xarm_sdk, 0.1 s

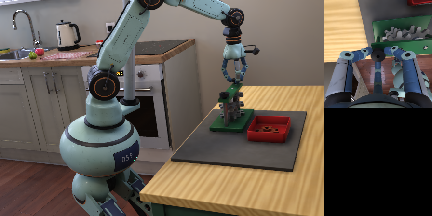R 326 399 169, 0 1 -100, -38 -92 0, 32, tips 0 -23 146, 21 12 146, -21 12 147. Base. Camera 1054 -973 587, -61 73 -31, 79 60 -12
arm.set_servo_cartesian([325.5, 399.0, 168.8, -179.7, 0.2, -22.5])
arm.set_gripper_position(194)
arm.move_thumb(0.0, -23.4, 146.4)
arm.move_index(21.1, 12.4, 146.2)
arm.move_middle(-21.5, 12.4, 146.8)
base.move(0.0, 0.0, 0.0)

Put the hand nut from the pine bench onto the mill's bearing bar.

arm.set_servo_cartesian([325.4, 399.0, 167.7, -179.8, 0.2, -4.0])
arm.set_gripper_position(242)
arm.move_thumb(0.0, -27.9, 146.3)
arm.move_index(23.9, 13.8, 146.1)
arm.move_middle(-24.9, 14.4, 146.8)
